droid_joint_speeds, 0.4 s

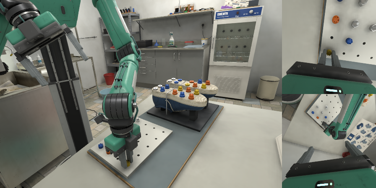R joints 24 5 -36 116 24 -102 60, 517 12 365, 31 36 -88, 15 90 42, 110. L joints 28 10 -42 63 25 -80 53, 582 124 43, 0 0 -100, -36 93 0, 17. Torso joints 901. Base. Camera 952 9 439, -82 42 -38, 48 88 -7

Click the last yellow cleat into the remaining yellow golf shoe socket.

[0.00, 0.00, 0.00, 0.00, 0.00, 0.00, 0.00, 0.00, -0.09, 0.28, 0.05, 0.58, 0.12, -0.33, 0.08, 1.00, -0.001, 0.000, 0.000, 0.000]
